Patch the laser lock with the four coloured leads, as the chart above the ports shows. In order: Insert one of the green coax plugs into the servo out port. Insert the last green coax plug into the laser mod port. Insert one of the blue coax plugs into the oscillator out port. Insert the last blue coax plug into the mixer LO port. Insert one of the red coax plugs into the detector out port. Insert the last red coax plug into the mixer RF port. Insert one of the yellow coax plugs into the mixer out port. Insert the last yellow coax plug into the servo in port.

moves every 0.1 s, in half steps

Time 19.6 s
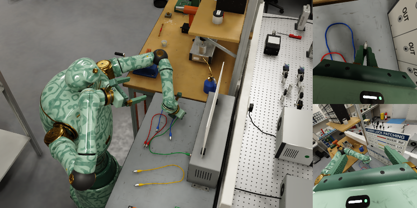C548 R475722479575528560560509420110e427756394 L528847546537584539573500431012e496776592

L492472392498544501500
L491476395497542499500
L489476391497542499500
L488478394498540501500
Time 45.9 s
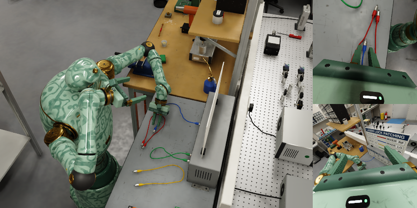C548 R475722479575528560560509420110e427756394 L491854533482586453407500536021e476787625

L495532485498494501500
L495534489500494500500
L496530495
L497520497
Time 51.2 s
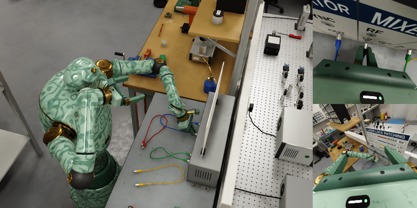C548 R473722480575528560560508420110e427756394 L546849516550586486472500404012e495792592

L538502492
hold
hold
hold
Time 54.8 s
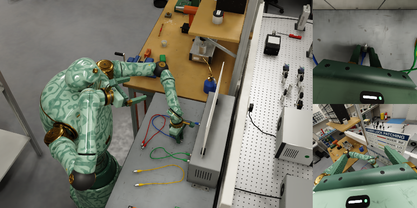C548 R475722479575528560560509420110e427756394 L527861512518598489450500414027e496793587

hold
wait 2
L500498500498498496500
L500498500496498491500
L501498502491500484500
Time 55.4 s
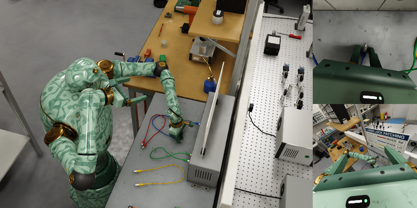C548 R475722479575528560560509420110e427756394 L527860512521597488450500413027e496793588

L501496502489500479500
L499496503487498475500
L496498502483498472500
L495500504485498476500
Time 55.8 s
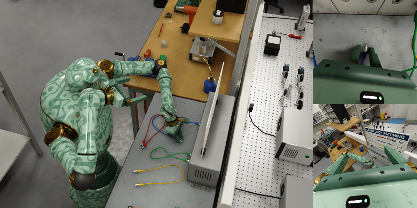C548 R475722479575528560560509420110e427756394 L527860512537590479451500413027e494795594

L493502505490498483500
L493506503495500489500
L491510504498500496500
hold
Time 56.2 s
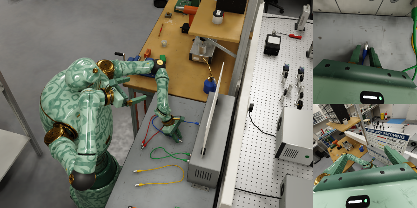C548 R475722479575528560560509420110e427756394 L525861513545586475451500413027e492798598

L496502502
hold
L498504501501500502473
hold
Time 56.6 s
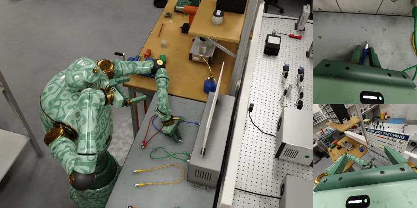C548 R475722479575528560560509420110e427756394 L525861513545586475451500413024e492798598

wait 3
L497502499
hold
hold
L497494499
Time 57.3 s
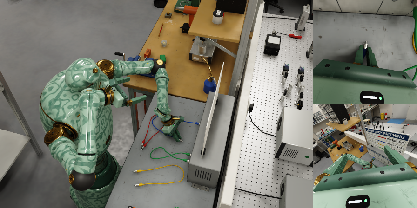C548 R475722479575528560560509420110e427756394 L525861513545586475451500413012e492798598

L500482500
L504458505500494500500
L510442513499488498500
L520444522500480500500e503462507
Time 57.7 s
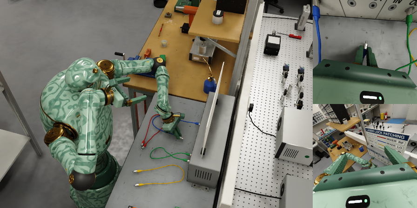C548 R475722479575528560560509420110e427756394 L526854514546586476455500411012e492794599

L533454529500474500500
L544476525502474499500
L548494516502478499500
L539502505500488500500
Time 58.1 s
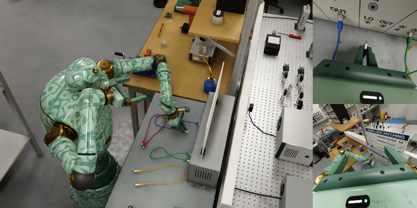C548 R475722479575528560560509420110e427756394 L534848519549586485471500404012e493790598

L524504500
L510502498
hold
hold
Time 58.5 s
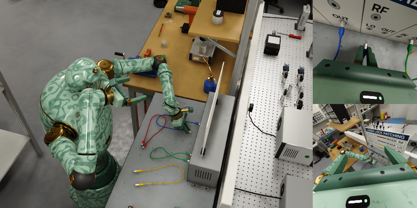C548 R475722479575528560560509420110e427756394 L538849519550586486472500404012e493790597

hold
hold
L508500499
L515500495
L522500490
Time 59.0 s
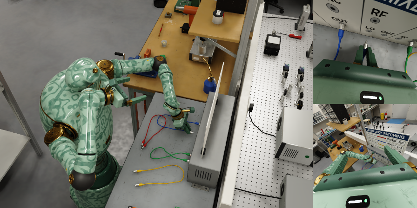C548 R475722479575528560560509420110e427756394 L540849518550586486472500404012e494791596

L526500491
L525500491
L521498493500500500500
L517498495
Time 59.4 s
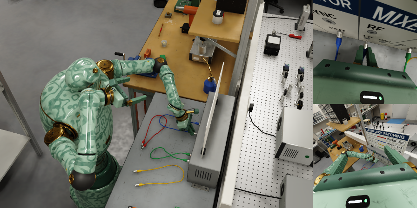C548 R475722479575528560560509420110e427756394 L545849517549586486472500404012e495791593

L514498496
L510500498
L508500499
hold
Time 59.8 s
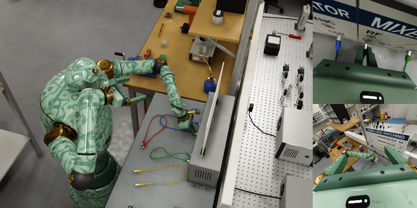C548 R474722480575528560560508420110e427756394 L546849516549586486472500404012e495791592

hold
hold
L503500501
L501500502
hold
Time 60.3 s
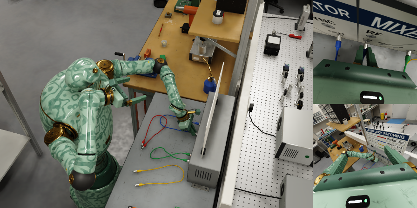C548 R475722479575528560560509420110e427756394 L546849516549586486472500404012e495791592

L503500501
L504500500
L508500499
L511500500
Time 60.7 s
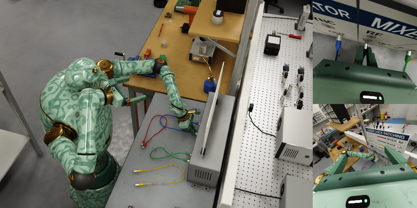C548 R474722480575528560560508420110e427756394 L547849516549586486472500404012e495791592

L513500499
hold
L508502499
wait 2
L510502498
L512502497
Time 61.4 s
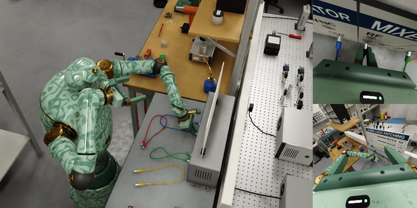C548 R474722480575528560560508420110e427756394 L547849516549586486473500404012e495791592

L516504497498500496500
L522506495499500494500
L525506493499500492500
L528508494
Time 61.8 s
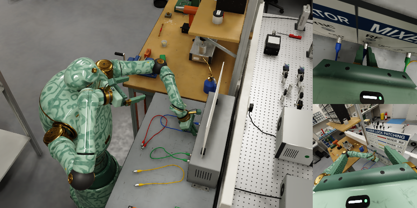C548 R474722480575528560560508420110e427756394 L548849516551585486473500404012e495792591

hold
hold
hold
L512504497499500498500
